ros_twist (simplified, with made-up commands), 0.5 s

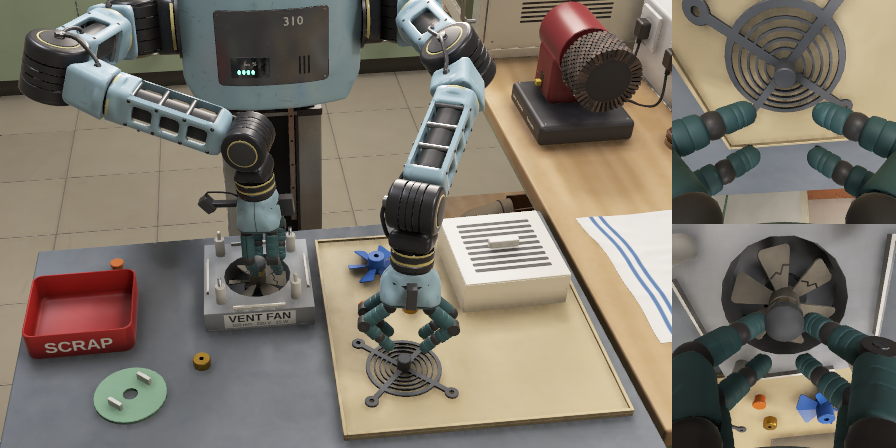R 448 -41 71, 2 8 -100, -98 20 0, 24, tips 19 -20 131, 19 21 131, -19 17 130, -19 -18 130. L 663 139 67, 20 -5 -98, 18 98 -1, 34, tips 19 25 109, 19 -25 110, -19 -25 110, -19 25 109. Base. Camera 1542 -82 977, -79 11 -61, 13 99 0

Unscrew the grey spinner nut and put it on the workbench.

right_twist: {linear: {x: -0.028, y: -0.007, z: 0.000}, angular: {x: 0.00, y: 0.00, z: 1.71}}
right_gripper: {position: 0.007}
right_thumb: {thumb_x: 0.000, thumb_y: 0.015, thumb_z: -0.004}
right_index: {index_x: 0.000, index_y: -0.023, index_z: -0.009}
right_middle: {middle_x: 0.000, middle_y: -0.019, middle_z: -0.009}
right_ring: {ring_x: 0.000, ring_y: 0.020, ring_z: -0.006}
left_twist: {linear: {x: 0.000, y: 0.000, z: 0.000}, angular: {x: 0.00, y: 0.00, z: 0.00}}
left_gripper: {position: 0.034}
left_thumb: {thumb_x: 0.000, thumb_y: 0.000, thumb_z: 0.000}
left_index: {index_x: 0.000, index_y: 0.000, index_z: 0.000}
left_middle: {middle_x: 0.000, middle_y: 0.000, middle_z: 0.000}
left_ring: {ring_x: 0.000, ring_y: 0.000, ring_z: 0.000}
cmd_vel: {linear: {x: 0.000, y: 0.000}, angular: {z: 0.000}}
